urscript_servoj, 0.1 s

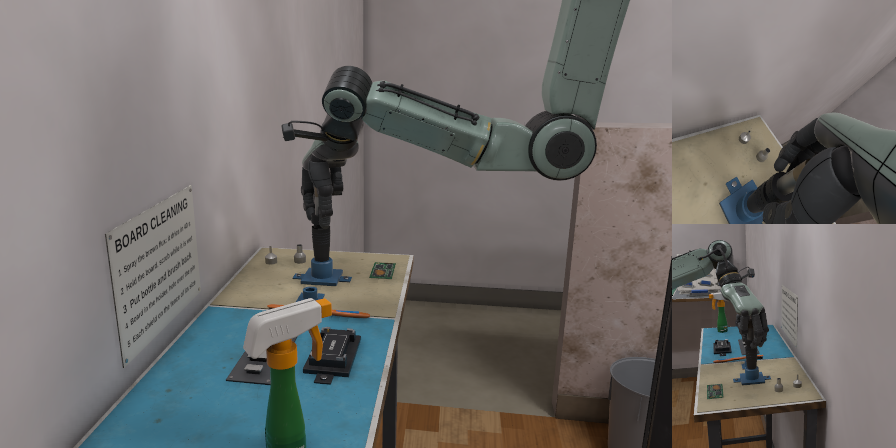R joints -22 2 108 -33 -95 63, 531 70 130, -1 2 -100, 67 -74 -2, 40, tips 20 26 149, 31 85 150, 8 86 150, -14 50 69. Torso joints 791. Camera -5 1041 457, 44 -85 -30, -89 -46 -2
servoj([-0.3821, 0.0297, 1.8925, -0.5817, -1.6530, 1.0923])
rq_move(166)
set_thumb([0.020, 0.026, 0.149])
set_index([0.031, 0.085, 0.150])
set_middle([0.008, 0.086, 0.150])
set_ring([-0.014, 0.050, 0.069])
set_torso([0.791])

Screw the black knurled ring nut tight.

servoj([-0.3138, -0.0414, 1.9684, -0.4447, -1.4729, 0.7823])
rq_move(163)
set_index([0.031, 0.086, 0.150])
set_middle([0.008, 0.087, 0.150])
set_ring([-0.014, 0.049, 0.075])
